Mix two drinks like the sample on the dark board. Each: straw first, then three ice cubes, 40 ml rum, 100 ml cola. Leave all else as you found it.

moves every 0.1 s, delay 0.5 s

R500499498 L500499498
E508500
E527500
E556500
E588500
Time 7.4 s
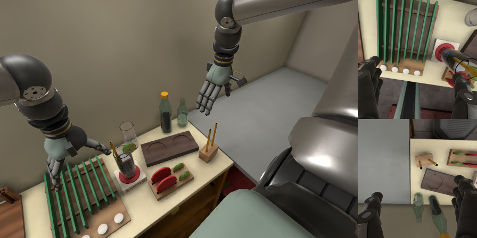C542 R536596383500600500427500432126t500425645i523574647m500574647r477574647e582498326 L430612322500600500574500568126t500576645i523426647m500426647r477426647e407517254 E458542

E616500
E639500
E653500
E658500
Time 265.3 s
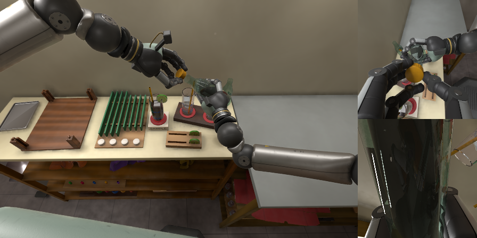C552 R527609380475494597434574488000t500493642i523502644m500504644r477502644e613594285 L499585359571567523508525404024t500516643i523484647m500475647r477508639e384553306 E508552

R492509491476491514500e516476497 L470506539
R494509492476491513500e513479498 L477504530
R494508492476491513500e509481500 L485501519
R494508492476491513500e505483503 L492499508
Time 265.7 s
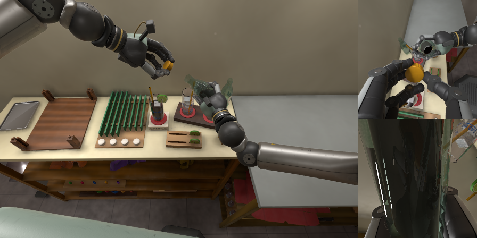C552 R524613377467509594427561469000t500493642i523502644m500504644r477501643e619589283 L487584370571567523508525404024t500517643i523484647m500475647r477508639e383552304 E508552

R494508493476491514500e502486505
R494508494475491514500e498488508
R493508494476491514500e496493508
R493508494476490514500r500496499e493497509
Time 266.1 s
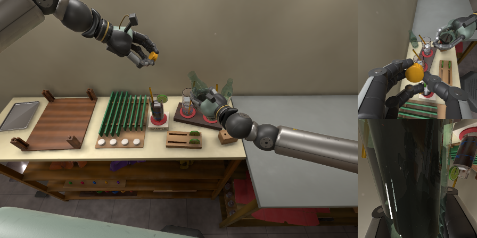C552 R520619374451531582424530443000t500493642i523502644m500504644r477501643e625581282 L475587385571567523507525403024t500517643i523484647m500475647r477508639e385552306 E508552

R493509494476490513500e490500511
R493509494476491514500e487503513
R492510494476491514500e484506514 L500499498
R492511493477491513500e481509514
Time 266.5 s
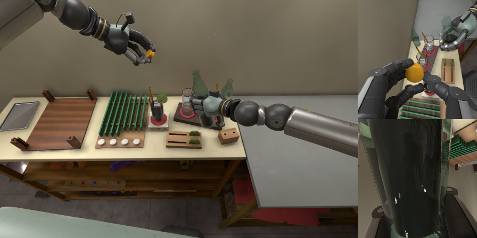C552 R516624371434544560430491429000t500493642i523502644m500504644r477501643e625577284 L474587387571567523508525404024t500517643i523484647m500475647r477508639e385552306 E508552

R491511493477491513500e477511515
R490513492477491514500e473512517
R489513491478492513500e471513517
R490512491481493511500e471513515
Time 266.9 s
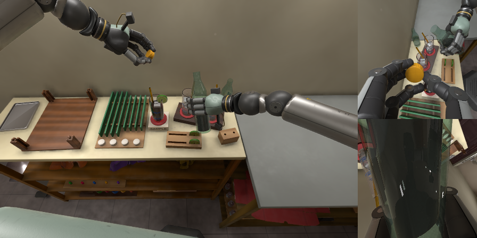C552 R513629368417545534446453431000t500492642i523502644m500504644r477502643e620579287 L474587387570567523508525404024t500517643i523484647m500475647r477508639e385552306 E508552

R492510492485494508500e474510512
R496505495492497504500e484505508
R499500497e494500505
hold
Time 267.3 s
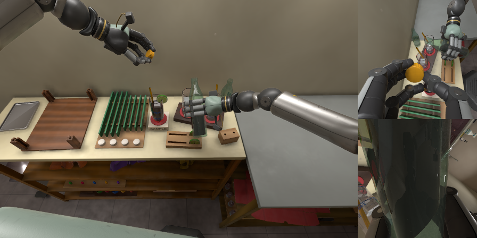C552 R508636365405532505470419449000t500492642i523502644m500504644r477502643e610585293 L474587387570567523508525404024t500517643i523484647m500475647r477508639e385552306 E508552

hold
hold
Lt500476488i500521490m500524490
R501499499496500498500
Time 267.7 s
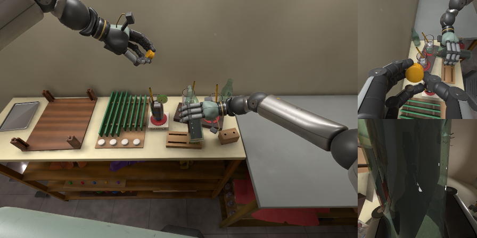C552 R506639363403524497479411460000t500492642i523501644m500504644r477502643e604588295 L474587387571567523508525404024t500517643i523484647m500475647r477508639e385552306 E508552

R501501500490499498500
R502502501487499498500
R502502501485500497500
R502498501486500497500
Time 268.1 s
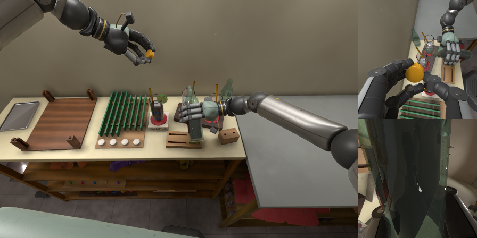C552 R506638363403524497479411459000t500492642i523501644m500504644r477502643e604588296 L473587387570567523508525404024t500517643i523484647m500475647r477508639e385552306 E508552

R502493499489500497500 L501499498
R501489497490500498500t500524485i500490495m500487494r500490495
R501488497491500498500 Lt500481492i500518492m500521492r500498501
R501490498493499498500 Lt500486495i500516494m500519494r500495503
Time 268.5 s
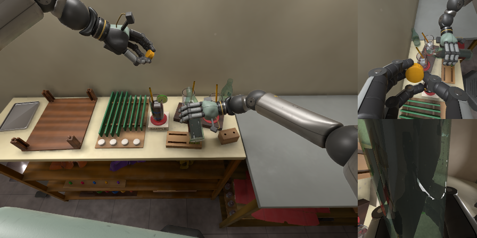C552 R506640364403525492478406472000t500492642i523501644m500504644r477502643e600587299 L474587387570567523508525404024t500517643i523484646m500475646r477508639e385552306 E508552

R501493499495500499500
R501496499497500499500 Lt500484494r500497502
R501497498
hold
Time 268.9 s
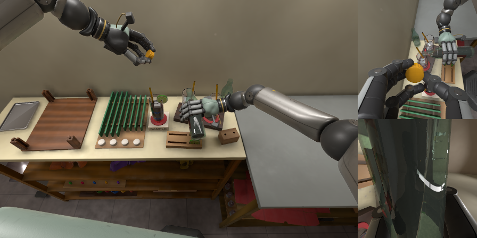C552 R506638363404526488476404489000t500493641i523500643m500505645r477500643e598584300 L474587387571567523508525404024t500517643i523484646m500475646r477508639e385552306 E508552

Lt500481492i500515494m500517494r500501499
R501497498499500499500
Lt500480491i500515493m500518493
Lt500479490i500516493
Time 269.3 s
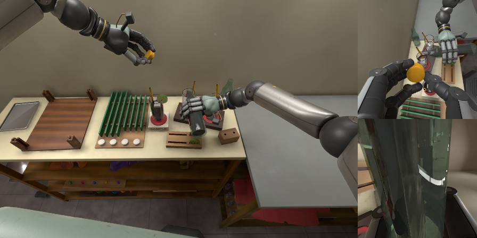C552 R507636364404526486474403495000t500493641i523499642m500505645r477499641e597583301 L474587387571567523508525404025t500519645i523485646m500476646r477503642e385552306 E508552

R500497498 Lt500478490r500501499
R500497498499500499500 Lm500519493
R501497498 Lt500478490
hold
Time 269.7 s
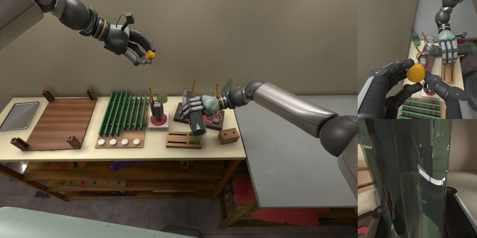C552 R506635363405526486474403496000t500493641i523499642m500505645r477499641e597583301 L474587387571567523508525404025t500519645i523485646m500476646r477504641e385552306 E508552

R501497498499500500500 Lr500501500
hold
hold
R501497498499500499500
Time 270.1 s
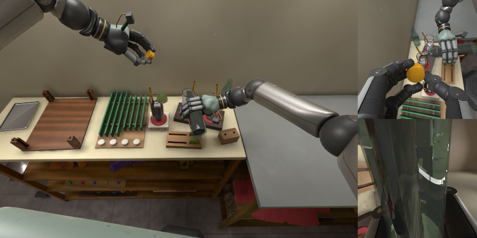C552 R506635363405526485474404497000t500493641i523499642m500505645r477499641e597583302 L474587387571567523508525404025t500518644i523485646m500476646r477505640e385552306 E508552

hold
hold
hold
R500499499501500499500
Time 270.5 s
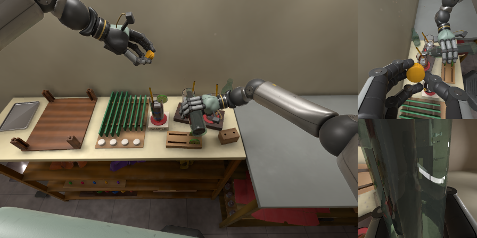C552 R506635363404526485475403498000t500493641i523499642m500505645r477499641e597583302 L474587387571567523508525404024t500518644i523485646m500476646r477505640e385552306 E508552

R500501498503500500500
R501506498508500500500
R502513498514500501500
R501517500517500502500
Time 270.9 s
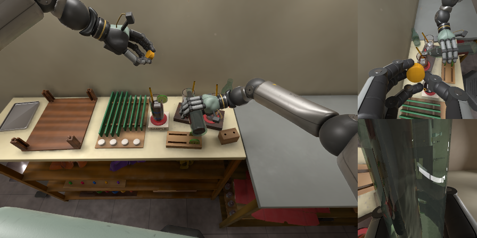C552 R506634363405526485474403499000t500493641i523499642m500505645r477499641e597583302 L474587387571567523508525404024t500518644i523485646m500476646r477506640e385552306 E508552

R501519501518500502500
R501514501518500501500
R501505501516500501500
R501497500513500501500
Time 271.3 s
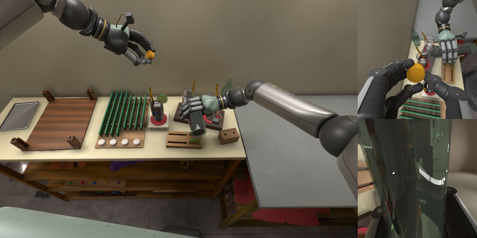C552 R506637364404526487475404490000t500493641i523499642m500505645r477499641e598585300 L474587387571567523508525404024t500518644i523485646m500476646r477506640e385552306 E508552

R501492499510500501500
R500491499507500500500
hold
hold
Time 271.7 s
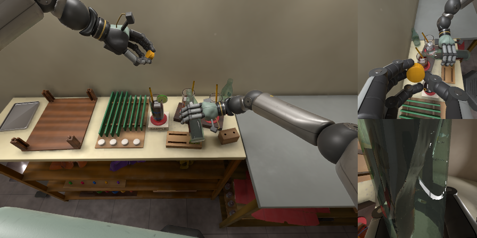C552 R506644365403525494479409465000t500493641i523499642m500505645r477499641e599588298 L474587387571567523508525404024t500518644i523485646m500476646r477506640e385552306 E508552

hold
hold
R501498498
hold
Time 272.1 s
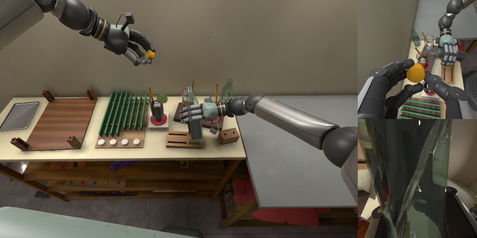C552 R506642365403524497480414453000t500493641i523499642m500505645r477499641e601588297 L474587387571567523508525404024t500518644i523485646m500476646r477506640e385552306 E508552

hold
hold
hold
hold
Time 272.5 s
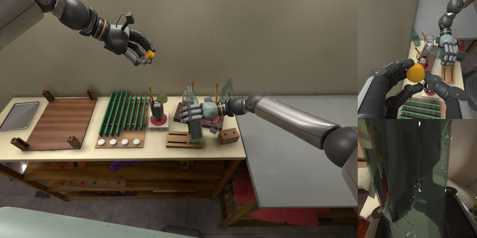C552 R506642365403524497480414453000t500493641i523499642m500505645r477499641e601588297 L474587387571567523508525404024t500518644i523485646m500476646r477506640e385552306 E508552

hold
hold
Lt500477489
hold
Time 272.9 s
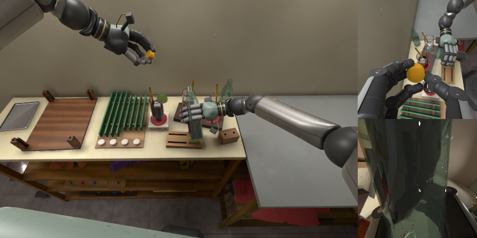C552 R506642365403524497480414453000t500493641i523499642m500505645r477499641e601588297 L474587387571567523508525404024t500518644i523485646m500476646r477506640e385552306 E508552

hold
hold
hold
hold
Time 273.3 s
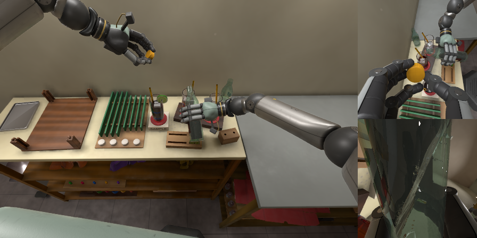C552 R506642365403524497480414453000t500493641i523499642m500505645r477499641e601588297 L474587387571567523508525404024t500518644i523485646m500476646r477506640e385552306 E508552

hold
hold
hold
hold
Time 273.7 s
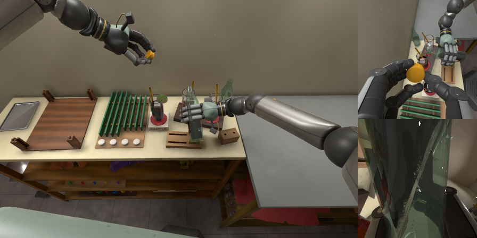C552 R506642365403524497480414453000t500493641i523499642m500505645r477499641e601588297 L474587387571567523508525404024t500518644i523485646m500476646r477506640e385552306 E508552

hold
hold
hold
hold
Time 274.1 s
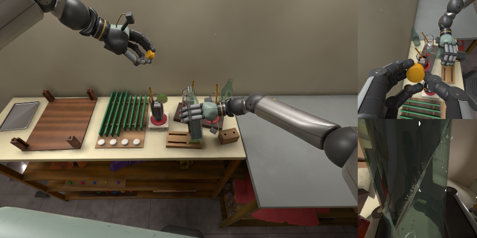C552 R506642365403524497480414453000t500493641i523499642m500505645r477499641e601588297 L474587387571567523508525404024t500518644i523485646m500476646r477506640e385552306 E508552

hold
hold
hold
hold
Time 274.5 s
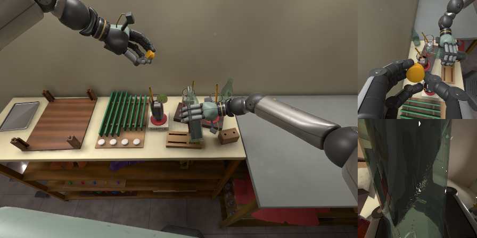C552 R506642365403524497480414453000t500493641i523499642m500505645r477499641e601588297 L474587387571567523508525404024t500518644i523485646m500476646r477506640e385552306 E508552

hold
hold
hold
hold
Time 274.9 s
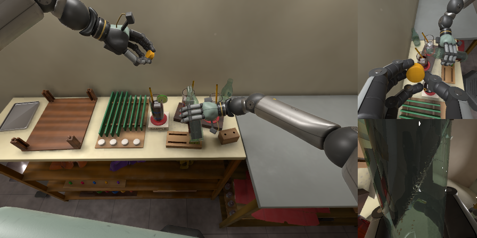C552 R506642365403524497480414453000t500493641i523499642m500505645r477499641e601588297 L474587387571567523508525404024t500518644i523485646m500476646r477506640e385552306 E508552

hold
hold
hold
hold
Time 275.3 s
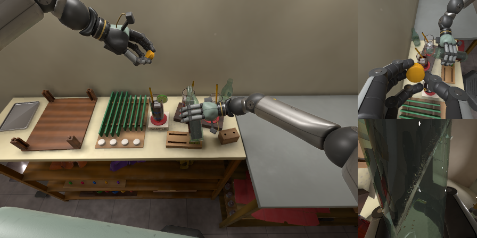C552 R506642365403524497480414453000t500493641i523499642m500505645r477499641e601588297 L474587387571567523508525404024t500518644i523485646m500476646r477506640e385552306 E508552

hold
hold
hold
hold
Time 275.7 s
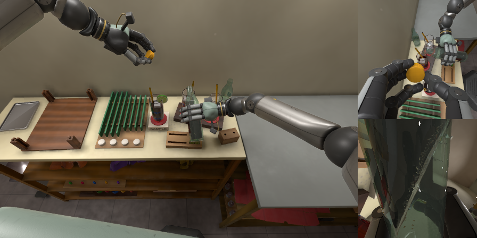C552 R506642365403524497480414453000t500493641i523499642m500505645r477499641e601588297 L474587387571567523508525404024t500518644i523485646m500476646r477506640e385552306 E508552

hold
hold
hold
hold
